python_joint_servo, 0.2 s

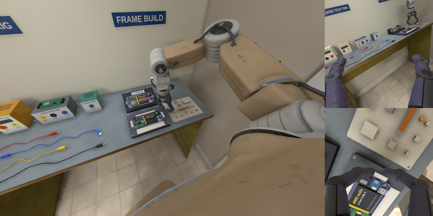R joints 109 32 -122 94 -73 7 -43, 429 -330 866, 4 -15 -99, -98 -21 -1, 14, tips 0 -16 130, 0 14 131. L joints 106 136 -114 94 -59 74 92, 171 483 980, 72 -70 -7, -69 -68 -25, 126, tips 0 75 146, 0 -74 147. Torso joints 461. Base. Head -37 45. Camera 87 -47 1332, 56 -42 -71, -60 -80 0
right.servo_j([1.903, 0.565, -2.122, 1.638, -1.282, 0.116, -0.748])
right.gripper.move(0.014)
right.move_thumb(0.000, -0.016, 0.130)
right.move_index(0.000, 0.014, 0.131)
left.servo_j([1.853, 2.374, -1.996, 1.640, -1.034, 1.294, 1.606])
left.gripper.move(0.126)
left.move_thumb(0.000, 0.075, 0.146)
left.move_index(0.000, -0.074, 0.147)
torso.move(0.461)
base.move(0.000, 0.000, 0.000)
head.move(-0.647, 0.794)

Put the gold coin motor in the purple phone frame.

right.servo_j([1.932, 0.614, -2.152, 1.740, -1.282, 0.042, -0.848])
right.move_index(0.000, 0.015, 0.131)
head.move(-0.645, 0.794)
